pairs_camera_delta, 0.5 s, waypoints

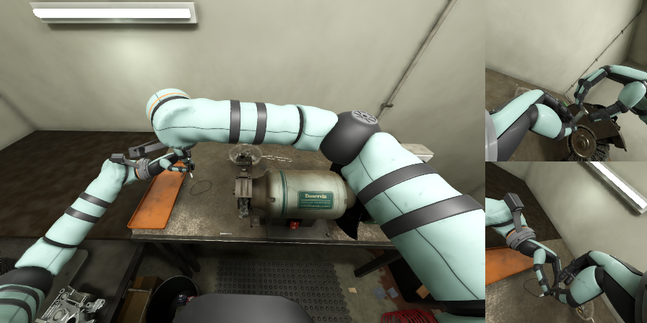R -155 -8 442, -5 70 71, -33 -69 65, 16, tips 13 25 104, 18 53 105, 3 54 106. L -158 17 470, 90 31 -32, -44 61 -66, 3, tips 13 -32 104, 17 -47 105, 3 -48 105. Base. Head 2 40. Camera 551, 0 -73 -68

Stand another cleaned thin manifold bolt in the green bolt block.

R: position x=+1 y=+1 z=+1 grip=+1 thumb thumb_x=+0 thumb_y=+0 thumb_z=+1 index index_x=+0 index_y=+1 index_z=+0 middle middle_x=+1 middle_y=+0 middle_z=+0 | L: position x=+0 y=+0 z=+0 grip=-3 thumb thumb_x=+1 thumb_y=-13 thumb_z=-5 index index_x=+0 index_y=+9 index_z=-3 middle middle_x=+1 middle_y=+3 middle_z=-1 | base forward=+0 left=+0 turn_left=+0.0
